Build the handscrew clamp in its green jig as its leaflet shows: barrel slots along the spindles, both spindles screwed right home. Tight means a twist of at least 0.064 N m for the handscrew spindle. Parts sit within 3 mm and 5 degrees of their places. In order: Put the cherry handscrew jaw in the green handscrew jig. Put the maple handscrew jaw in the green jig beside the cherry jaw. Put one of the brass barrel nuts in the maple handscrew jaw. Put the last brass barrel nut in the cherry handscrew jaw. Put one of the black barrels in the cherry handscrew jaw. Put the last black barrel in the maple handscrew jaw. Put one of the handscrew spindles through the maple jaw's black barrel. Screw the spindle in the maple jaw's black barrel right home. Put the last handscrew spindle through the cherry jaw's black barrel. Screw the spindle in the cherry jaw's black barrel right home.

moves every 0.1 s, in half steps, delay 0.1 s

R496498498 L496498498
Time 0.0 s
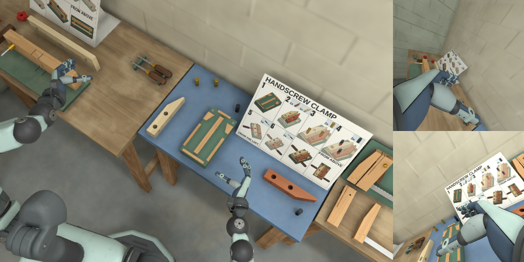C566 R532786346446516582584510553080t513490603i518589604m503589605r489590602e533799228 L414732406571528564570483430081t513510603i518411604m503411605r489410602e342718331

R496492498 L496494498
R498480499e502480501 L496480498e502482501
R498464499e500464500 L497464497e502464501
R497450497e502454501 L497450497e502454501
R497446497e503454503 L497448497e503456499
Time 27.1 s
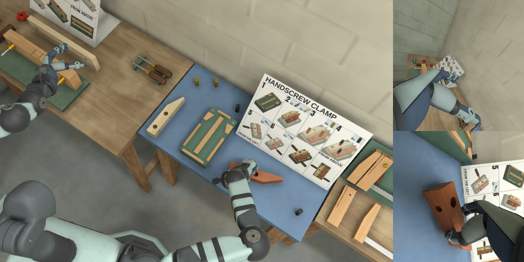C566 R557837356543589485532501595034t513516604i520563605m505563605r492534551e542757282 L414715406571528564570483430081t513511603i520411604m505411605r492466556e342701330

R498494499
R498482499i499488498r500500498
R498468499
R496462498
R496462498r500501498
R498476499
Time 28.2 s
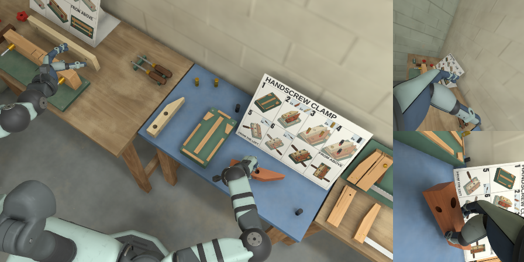C566 R555829357544589488527500596034t513516604i520563605m505563605r492535547e543754279 L414715406571528564570483430081t513511603i520411604m505411605r492466556e342701330

R461476525504464500500e505508483
R460476527504462500500e503508482
R460478527505462498500e502500490
R462478529507462499500
R460480529506460500500
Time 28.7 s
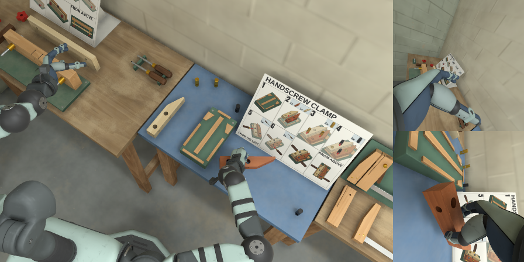C566 R546824365546589506494496600034t513516604i520563605m505563605r492536547e544754275 L414715406571528564570483430081t513511603i520411604m505411605r492466556e342701330

R460482527504460500500
R460482527504462500500
R462486529506462500500
R462488529506462500500
R462490527504462502500
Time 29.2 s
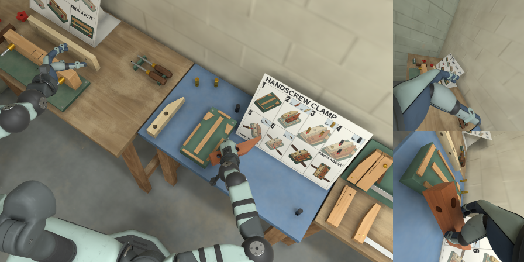C566 R535820374539588526459491591034t513516604i520563605m505563605r492536547e544754276 L414715406571528564570483430081t513511603i520411604m505411605r492466556e342701330

R462492527504462502500
R462494527506462502500
R462496527506462502500
R462496527506462502500
R465500526504464502500m499490498
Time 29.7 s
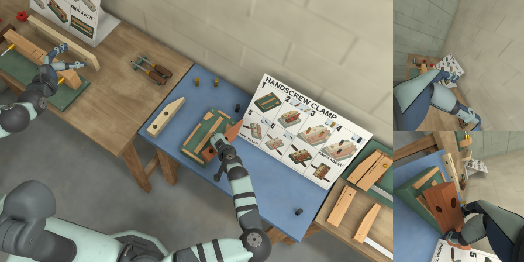C566 R525819383525587542430487570034t513516604i520563605m505563605r492536547e542754283 L414715406571528564570483430081t513511603i520411604m505411605r492466556e342701330

R472508521504472502500e490512533
R481516514502480501500e494520526
R491514505502490501500e495510517
Re500502506
Le501502503
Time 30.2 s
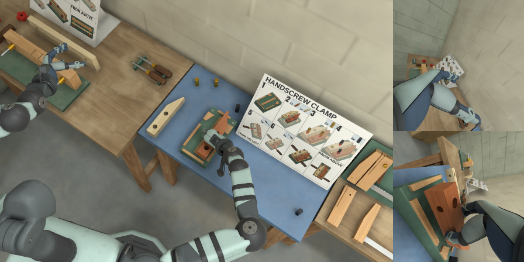C566 R520822387516587547418485555034t513516604i520563605m505563605r492536547e541756288 L414715406571528564570483430081t513511603i520411604m505411605r492466556e342701331

hold
hold
hold
hold
R497508497504502500500
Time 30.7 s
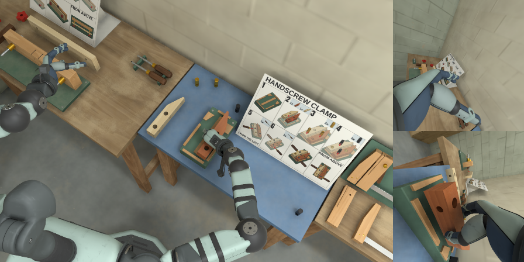C566 R520822387516587548418484556034t513516604i520563605m505563605r492536547e541757287 L414715406571528564570483430081t513511603i520411604m505411605r492466556e342701330

R497516497509502499500
R499516497507502499500
R498510499
R497506497
R497504497
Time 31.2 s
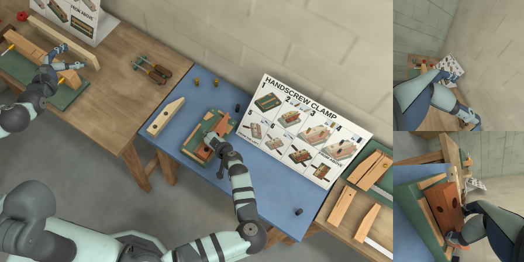C566 R520826387517584551419482556034t513516604i520563605m505563605r492536547e541759286 L414715406571528564570483430081t513511603i520411604m505411605r492466556e342701330

R496500494
R498498490
R499498491498500499500
R500500494496498498500
R498502495492498492500
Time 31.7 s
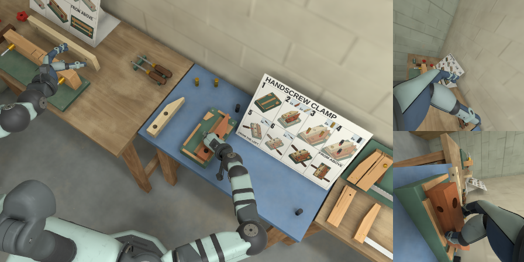C566 R520826386517585550419483556034t512516604i520563605m504563605r492536547e541759286 L414715406571528564570483430081t513511603i520411604m505411605r492466556e342701330

R496504498489500489500
R494506500488500488500
R496504500488500488500
R496502498491500490500
R498502499t500516496i499490498m501492498
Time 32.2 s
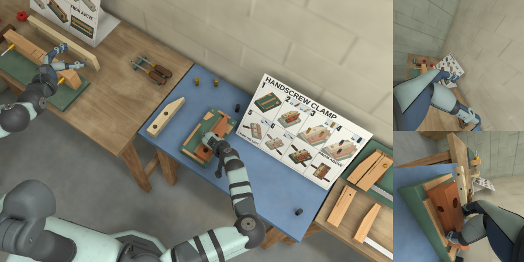C566 R520827387525587543418495556034t512516604i520563605m504563606r492536547e539756291 L414715406571528564570483430081t513511603i520411604m505411605r492466556e342701330

R498502499497500497500t500506499i500497499m500497499
Rt500499500i500501500m499500500
Rm499501500
Rt500499500i500501500
Rm500501500
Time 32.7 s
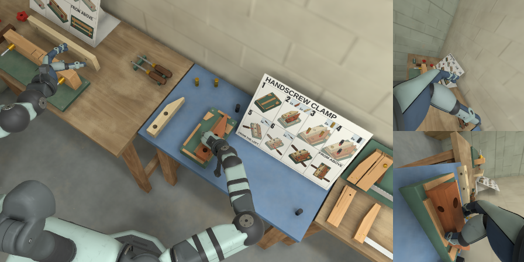C566 R520828387526587541417498556039t512514604i520566605m504566606r492536547e539756292 L414715406571528564570483430081t513511603i520411604m505411605r492466556e342701330

Rt500497500i500503500m500503500
Rt501493500i500507500m501507500r500499502
Rt501493500i500507500r500499504
Ri500504500m501504500r500499505
Rt500498500r500499505
Ri500499500r500499504
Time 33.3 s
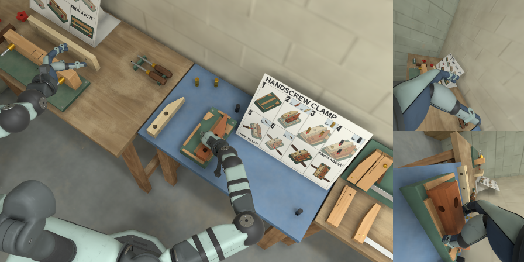C566 R520828387526587541418498556052t513507604i520572605m505572606r492534552e539756292 L414715406571528564570483430081t513511603i520411604m505411605r492466556e342701330

Rm500500499
Rr500500502
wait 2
R495480496
R493460491
R492444483
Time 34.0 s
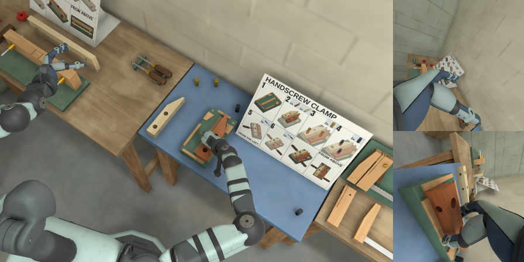C566 R519824386526587542417498556052t513507604i520571605m505572605r492534556e539754290 L414715406571528564570483430081t513511603i520411604m505411605r492466556e342701330

R489440474
R484438456
R479438441
R479436432
R479436431
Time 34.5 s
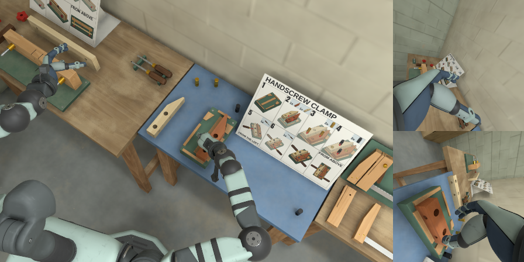C566 R515808374527587542418498557052t513507604i520571605m505572605r492534556e543748277 L414715406571528564570483430081t513511603i520411604m505411605r492466556e342701330

R479442437
R481450448
R487464464
R491474475
R495488487
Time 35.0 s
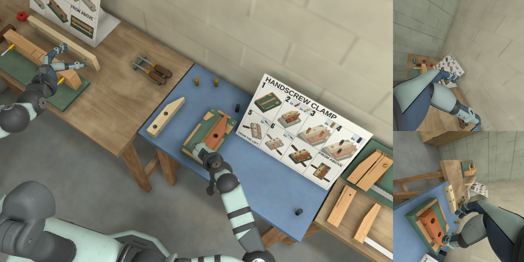C566 R512796362526587542418498557052t513507604i520571605m505572605r492534556e544747266 L414715406571528564570483430081t513511603i520411604m505411605r492466556e342701331

R496496494
hold
hold
B502499500
B509495500
B520490501
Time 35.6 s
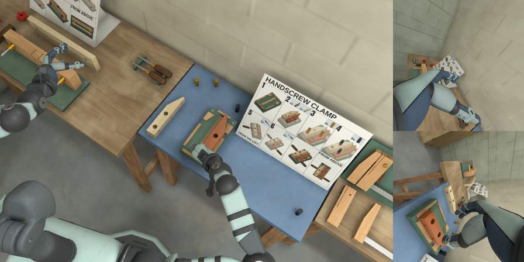C566 R512795362527587542418498557052t513507604i520571605m505572605r492534556e545747267 L414714406571528564570483430081t513511603i520411604m505411605r492466556e343701332

B530486502
B538482502
B546478501
B550476502
B552474502
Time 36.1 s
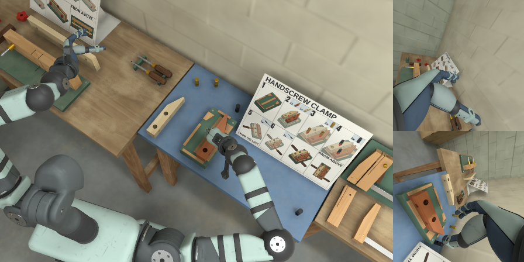C566 R528796381526587542417498556052t513507604i520571605m505572605r492534556e561747285 L430715425571528565570483431081t513511603i520411604m505411605r492466556e359701349

B551474502
B550476502
B546478502
B540481502
B531485501
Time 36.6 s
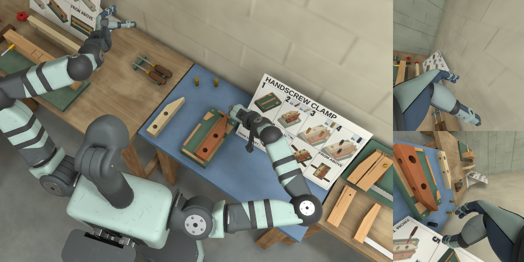C566 R547796402525587542417498555052t513507604i520571605m505572605r492534556e580747307 L449715446570529565571483431081t513511603i520411604m505411605r492466556e378701369

B523489501
B512494500
hold
hold
hold
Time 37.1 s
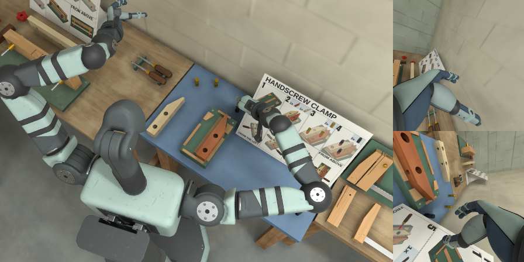C566 R551796407526587542417498555052t513507604i520571605m505572605r492534556e585747312 L452714450570528565571483431081t513511603i520411604m505411605r492466556e382701374

R499500502
hold
hold
hold
hold
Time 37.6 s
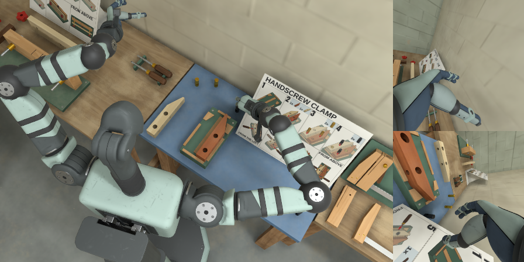C566 R551796407526587542417498555052t513507604i520571605m505572605r492534556e585747312 L453715451570529565571483431081t513511603i520411604m505411605r492466556e382701374

hold
hold
L499508497503506503500t500497501i500506501m500503500
L500518496505512509500t500493501i500510501m500507500
L499526491509518515500t500490501i500512501m500510500
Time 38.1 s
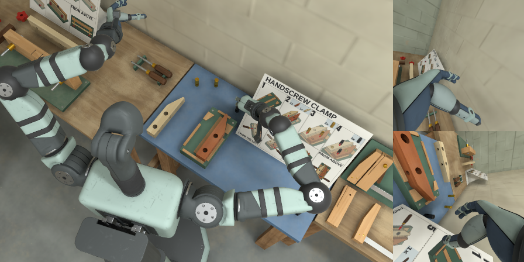C566 R551796407526587542417498555052t513507604i520571605m505572605r492534556e585747312 L453717450572529563568487428080t513508604i520417605m505413605r492466556e380702374

L499534487513524516500t500489500i500505500m500511500
L500540485514528519500t500495500i500504500m500505500
L502540486516528520500t500496500i500503500m500505500
L502540486515528521500t500495500r500500499
L504540484515528521500t500486500i500506500m500506499r500500498
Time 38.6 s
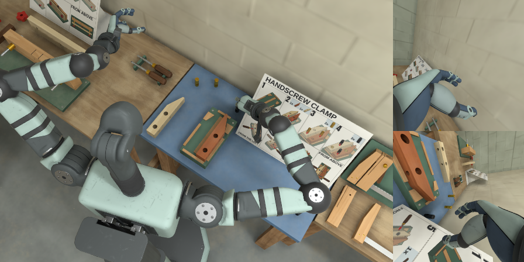C566 R551796407526587542417498555052t513507604i520571605m505572605r492534556e585747312 L454727446579536549550507414060t513497604i520425606m505424605r492466556e369711376

L504540484516528520500t500498500i500500499m500501500r499500500
L504540484516530520500t500503500i500499500
L502540486516530520500r500500501
L502540486517528520500
L504538484517528520500t500501500
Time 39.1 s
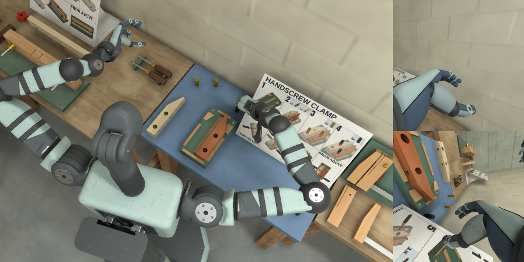C566 R551796407526587542417498555052t513507604i520571605m505572605r492534556e585747312 L456739442582546533523527407058t513496605i520425605m505426605r492466556e359724378

L505538483517528520500
L504538484518528519500
L504540484517528520500
L504540484517528520500
L506540485517528520500
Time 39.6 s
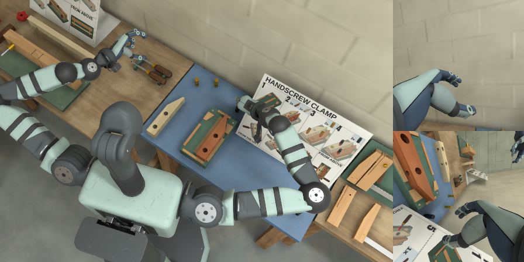C566 R551796407526587542417498555052t513507604i520571605m505572605r492534556e585747312 L457750438579557521492543410058t513496605i520425606m505426605r492466556e353735378

L506540485518528519500
L507540483520526519500
L505542483520526519500
L505542483518528519500
L506542485518528519500
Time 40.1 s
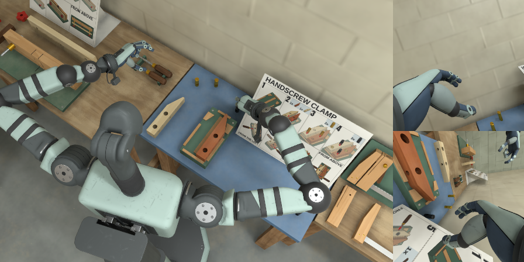C566 R551796407526587542417498555052t513507604i520571605m505572605r492534556e585747312 L459762434572568512462553424058t513496605i520425606m505426605r492466556e351741379

L506542485520526519500
L506542485520526519500
L507544483520526519500
L507544483520526519500
L505546483521526517500
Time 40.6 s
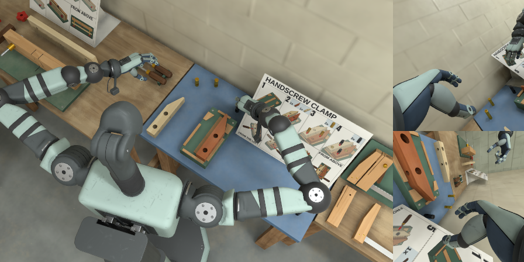C566 R551796407526587542417498555052t513507604i520571605m505572605r492534556e585747312 L461774430561579509436556447058t513496605i520425606m505426605r492466556e353741382

L505546483519526517500e513506516
L507546483518526519500e514504519
L507546483520526519500e517498520
R497500501t500502500i500499500m500498500 L508546482521528517500
R489506515498506504500t500505500i500495500m500495500 L508548482521526517500
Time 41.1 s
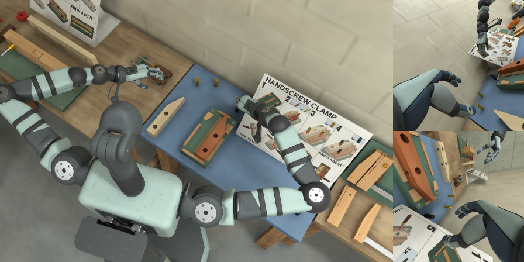C566 R551796407526587542417498555052t513507604i520571605m505572605r492534556e585746312 L463787426549587510417550475058t513496605i520425606m505426605r492466556e357742386

R482510533497514507500t500505500 L507548483521526517500
R471516553494522508500t500505500i500495500m500495500 L505550483521526517500
R462522569493526512500t500502500i500499500m500499500 L504548484522526516500
R458528573492528514500t500509499i500496499m500496499r500500499 L505548483522526516500
R461530572491528516500t500501500i500499500m500498500r499500500 L505548483522526516500
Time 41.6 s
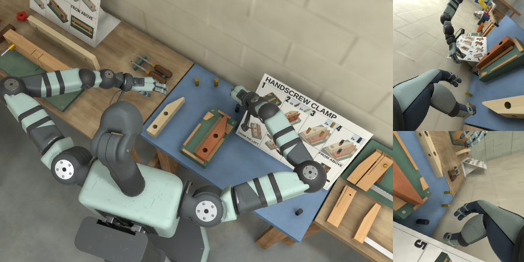C566 R543801422525592531430495571039t513514604i520566605m505566605r492534555e580741331 L464801422538591517408538506058t513496605i520425606m505426605r492466556e363740392

R463532571491528516500t500506500i500496500m500496500r500500499 L506546481522526516500
R464534570489528515500t500497501i500500501m500500501r500500501 L507548479521526517500
R463536567489528515500t500498500e453518586 L509548480522528516500
R466538566489526517500i500501500 L508548482522526516500
R468542565488526519500 L506550481523526516500
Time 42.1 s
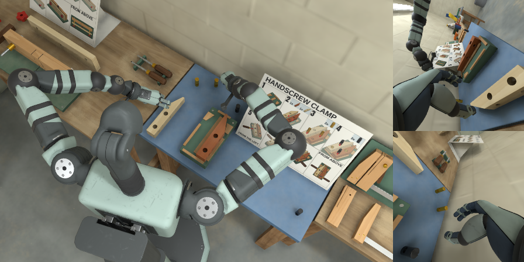C566 R533812441517597516451495587037t513515604i520564606m505564605r492534556e568744353 L466814418530592527408520535058t513496605i520425606m505426605r492466556e372738398

R469540563488524519500 L506548481522526516500
R471542559486522518500 L505542483521524513500
R472540556488522519500 L504536484518520510500
R478532543491518516500 L503526488512516507500
R483524530493512510500 L501516492508510506500
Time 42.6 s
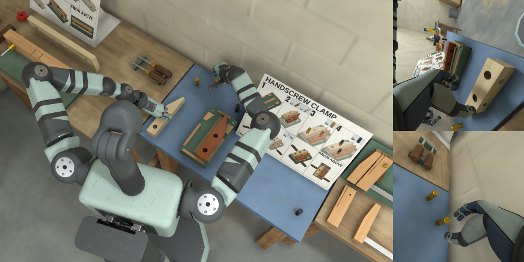C566 R525823456502600501471499596037t513514604i520564605m505564605r492534556e553752369 L467825415526589536416502555058t513496605i520425606m505426605r492466556e380738402

R492510514 L502508496
L502502496
hold
hold
hold
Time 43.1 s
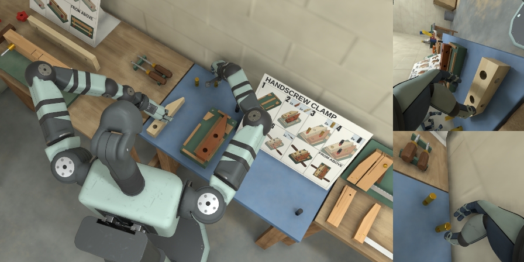C566 R524824458501600500473500596037t513514604i520564605m505564605r492534556e550753371 L468826414526589538417500556058t513496605i520425606m505426605r492466556e382738403

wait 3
R502500496 L500498496
hold
R502500496 L500498496
hold
hold
L499514502
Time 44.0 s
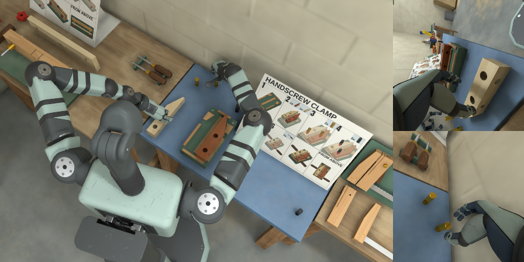C566 R525824458501600500473500596037t513514604i520564605m505564605r492534556e550753371 L468826414526589537417500556058t513496605i520425606m505426605r492466556e381738403

L500530506502498501500
L500536506
L500532504500498500500e511528511
L499530502e507528509
L501526498e509524508
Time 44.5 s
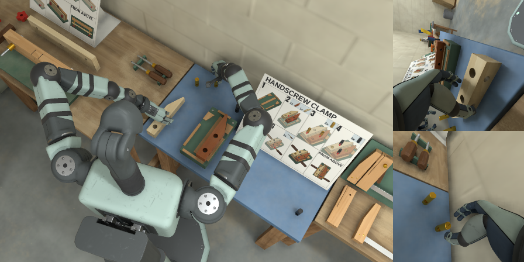C566 R525825458501600500473500596037t513514604i520564605m505564605r492534556e550753371 L467834416525589538416500555058t513496605i520425606m505426605r492466556e383744405

L501516498
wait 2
Lt500499500i500501500m500502500
Lt500495500i500504500m500505500
Lt500492500i500508500m500509500
Lt500489500i500510500m500510500
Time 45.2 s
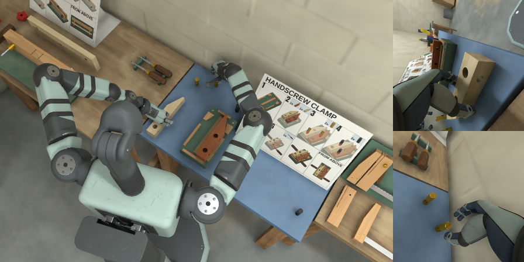C566 R525824458501600500473500596037t513514604i520564605m505564605r492534556e550753371 L467836416525589538416500555053t513494605i520428606m505429605r492466556e384745406

Lt500489500i500511500m500511500
Lt500491500i500505500m500505500
Lt500501500i500501500m500501500
Lt500493498i500504499m500504498r500500499
Lt501484496i499508498m500508497r500500497
Lt502477494i499511497m500511496
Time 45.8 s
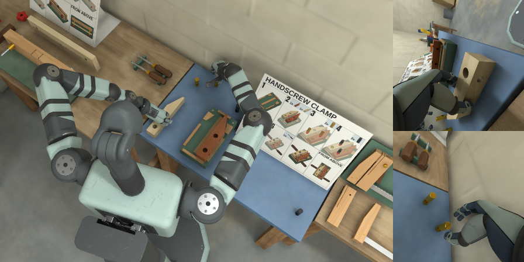C566 R525824458501600500473500596037t513514604i520564605m505564605r492534556e550753371 L467836416525589538416500555036t513486604i520437605m505437605r492466554e384745406

hold
Lt502477495i499512498m499512497r500500498
Lr500500498
Lt502477494r500500498
hold
L499496497r500500498
L499482497
L500468496
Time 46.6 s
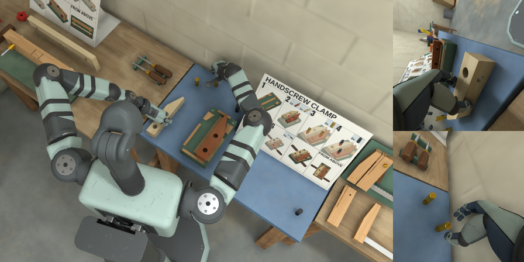C566 R525824458501600500473500596037t513514604i520564605m505564605r492534556e550753371 L467836416525589538416500555035t513485604i520438605m505438605r492466550e384744405

L502462496t501477494r500499498
L501466498
L501478498
hold
Lr500499499
